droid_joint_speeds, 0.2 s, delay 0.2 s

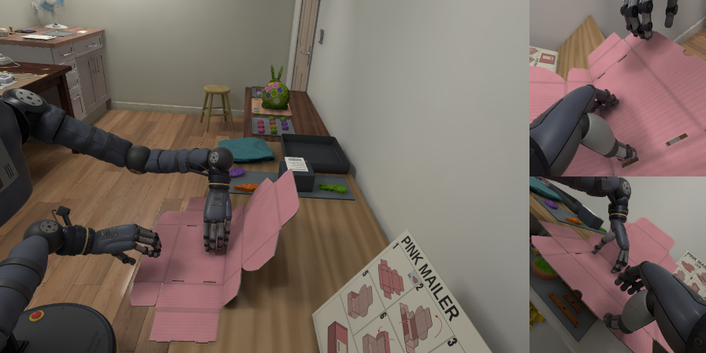R joints 55 44 -87 138 -4 -72 78, 438 -36 826, 40 22 -89, 82 35 46, 52, tips 15 16 125, 21 85 126, 4 81 125, -13 81 122, -27 82 111. L joints 56 15 -37 67 72 -90 -58, 601 76 799, 0 2 -100, 1 100 2, 83, tips 15 1 125, 21 -96 126, 4 -98 125, -12 -98 122, -28 -99 105. Torso joints 581. Base. Camera 670 -665 1428, 8 86 -50, 100 -4 8

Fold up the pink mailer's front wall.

[0.04, -0.01, 0.05, -0.31, 0.07, 0.30, 0.02, 0.52, 0.005, 0.048, -0.005, 0.000, 0.000, 0.000, 0.000, -0.014, 0.000, 0.000, 0.000, 0.000, 0.000, -0.017, -0.001, 0.00, 0.00, 0.00, -0.05, 0.00, 0.02, -0.04, 0.11, 0.000, 0.000, 0.000, 0.000, 0.000, 0.000, 0.000, 0.000, 0.000, 0.000, 0.000, 0.000, 0.000, 0.000, 0.000, -0.002, 0.000, 0.000, 0.00]
